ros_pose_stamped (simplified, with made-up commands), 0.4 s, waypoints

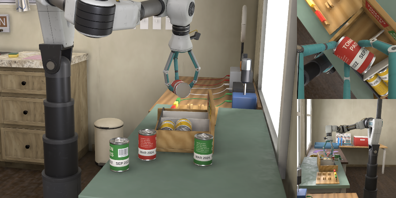R 491 -58 178, -3 32 -95, 32 -89 -31, 55, tips 0 -30 198, 30 19 199, -31 19 199. Base. Camera 615 -1497 441, -16 96 -21, 99 16 1
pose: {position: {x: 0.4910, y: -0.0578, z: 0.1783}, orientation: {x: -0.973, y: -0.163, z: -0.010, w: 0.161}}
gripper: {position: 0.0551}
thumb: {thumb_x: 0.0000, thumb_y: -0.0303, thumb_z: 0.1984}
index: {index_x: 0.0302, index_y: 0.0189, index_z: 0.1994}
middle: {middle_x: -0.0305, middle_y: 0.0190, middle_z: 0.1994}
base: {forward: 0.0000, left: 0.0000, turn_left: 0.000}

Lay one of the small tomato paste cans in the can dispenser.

pose: {position: {x: 0.4819, y: -0.0234, z: 0.1388}, orientation: {x: -0.980, y: -0.037, z: 0.008, w: 0.198}}
gripper: {position: 0.0398}
thumb: {thumb_x: 0.0000, thumb_y: -0.0239, thumb_z: 0.1973}
index: {index_x: 0.0052, index_y: 0.0118, index_z: 0.1924}
middle: {middle_x: -0.0056, middle_y: 0.0118, middle_z: 0.1925}
base: {forward: 0.0000, left: 0.0001, turn_left: 0.000}
